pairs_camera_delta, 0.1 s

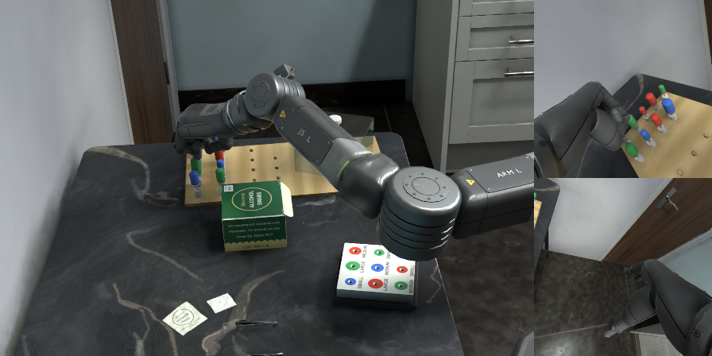R 282 -385 1587, 6 84 55, -88 -22 42, 96, tips 15 -12 123, 21 106 124, 4 106 125, -13 107 122, -28 104 102. L -119 -41 1402, -22 68 70, 89 43 -13, 0, tips 22 -44 80, 17 -47 124, 6 -44 75, -10 -40 66, -22 -39 60. Camera 796, -5 -84 -55

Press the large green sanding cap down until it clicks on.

R: position x=+1 y=+0 z=+0 | L: position x=+2 y=+15 z=+10 rotation rx=-0.2 ry=+0.2 rz=-0.3 thumb thumb_x=+0 thumb_y=+0 thumb_z=+0 index index_x=+0 index_y=-2 index_z=+1 middle middle_x=+0 middle_y=+0 middle_z=+0 ring ring_x=+0 ring_y=+1 ring_z=+1 little little_x=+0 little_y=+0 little_z=+1
